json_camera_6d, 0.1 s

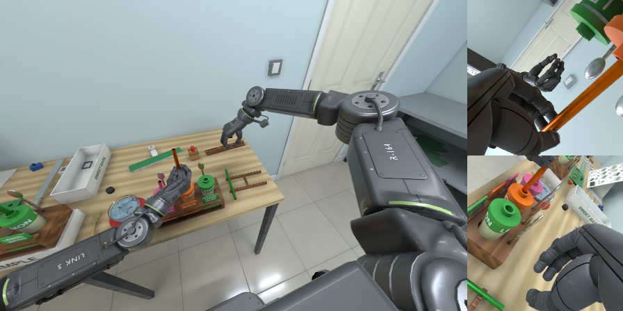R -7 -40 622, -2 71 71, -96 18 -21, 18, tips 13 24 104, 20 55 105, 5 54 105, -8 34 55, -18 33 50. L -176 44 503, -22 -76 61, -97 16 -16, 5, tips 10 -29 104, 20 -46 105, 4 -47 105, -8 -36 47, -18 -35 43. Base. Head -20 43. Camera 599, 0 -73 -68
{"right": {"position": [-0.007, -0.040, 0.622], "rotation": [0.273, 0.684, -0.677, -0.962, 0.181, -0.205], "gripper": 0.018, "thumb": [0.013, 0.024, 0.104], "index": [0.020, 0.055, 0.105], "middle": [0.005, 0.054, 0.105], "ring": [-0.008, 0.034, 0.055], "little": [-0.018, 0.033, 0.050]}, "left": {"position": [-0.176, 0.044, 0.503], "rotation": [-0.020, 0.629, 0.777, -0.974, 0.162, -0.156], "gripper": 0.005, "thumb": [0.010, -0.029, 0.104], "index": [0.020, -0.046, 0.105], "middle": [0.004, -0.047, 0.105], "ring": [-0.008, -0.036, 0.047], "little": [-0.018, -0.035, 0.043]}, "base": [0.000, 0.000, 0.000], "head": [-0.352, 0.750]}

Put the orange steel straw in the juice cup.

{"right": {"position": [-0.006, -0.040, 0.622], "rotation": [0.273, 0.683, -0.677, -0.962, 0.181, -0.205], "gripper": 0.018, "thumb": [0.013, 0.024, 0.104], "index": [0.020, 0.055, 0.106], "middle": [0.005, 0.055, 0.105], "ring": [-0.008, 0.034, 0.055], "little": [-0.018, 0.033, 0.050]}, "left": {"position": [-0.175, 0.057, 0.514], "rotation": [-0.020, 0.630, 0.776, -0.975, 0.160, -0.156], "gripper": 0.000, "thumb": [0.012, -0.048, 0.096], "index": [0.018, -0.036, 0.100], "middle": [0.004, -0.037, 0.099], "ring": [-0.008, -0.035, 0.047], "little": [-0.018, -0.035, 0.043]}, "base": [0.000, 0.000, 0.000], "head": [-0.349, 0.750]}
